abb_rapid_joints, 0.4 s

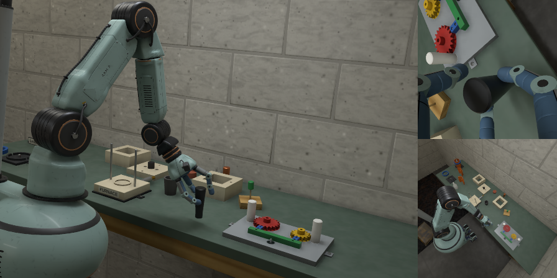R joints 13 25 140 -114 34 -12, 344 -223 106, 22 -60 -77, -27 72 -64, 39, tips 0 -35 147, 21 11 147, -20 11 147. Torso joints 289. Base. Camera -798 -892 606, 84 49 -23, 51 -86 7
MoveAbsJ [13.3,24.6,139.7,-114.2,33.8,-11.8], vmax, fine, tool0;
g_MoveTo 38.7;
Set_thumb [0.0,-35.1,146.9];
Set_index [21.2,10.7,147.2];
Set_middle [-20.5,11.1,146.8];
Set_torso [289.4];
Set_base [0.0,0.0,0.0];

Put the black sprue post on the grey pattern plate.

MoveAbsJ [14.7,24.3,139.3,-114.6,33.2,-12.9], vmax, fine, tool0;
g_MoveTo 24.0;
Set_thumb [0.0,-35.0,146.9];
Set_index [11.0,9.2,144.0];
Set_middle [-10.5,9.3,143.6];
